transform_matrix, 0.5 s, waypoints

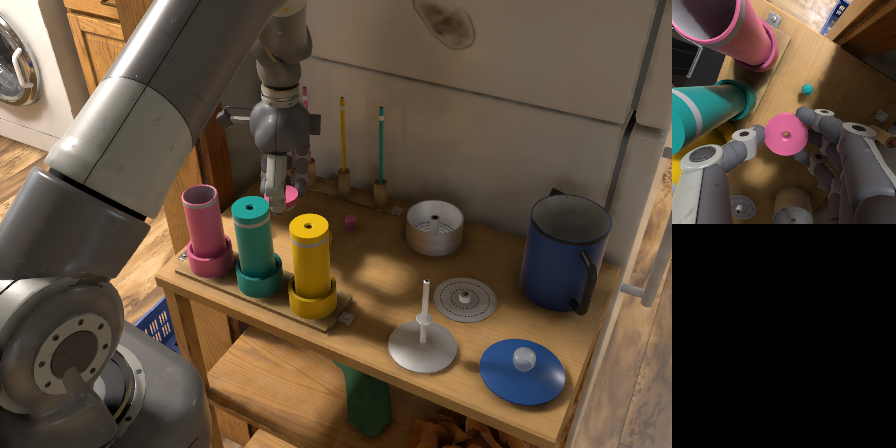R 610 228 121, -9 2 -100, 84 54 -6, 52, tips 0 -36 175, 30 24 178, 0 40 178, -30 25 176. Base. Camera -95 -447 823, 61 48 -62, 60 -80 -3
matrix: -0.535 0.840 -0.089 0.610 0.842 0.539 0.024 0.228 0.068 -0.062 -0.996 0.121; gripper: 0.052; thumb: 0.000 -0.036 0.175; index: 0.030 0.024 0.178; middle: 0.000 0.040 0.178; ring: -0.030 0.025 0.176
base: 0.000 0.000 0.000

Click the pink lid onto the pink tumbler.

matrix: -0.693 0.713 -0.101 0.574 0.717 0.697 0.001 0.249 0.071 -0.072 -0.995 0.215; gripper: 0.037; thumb: 0.000 -0.010 0.166; index: 0.030 0.006 0.172; middle: 0.000 0.019 0.174; ring: -0.030 0.023 0.175
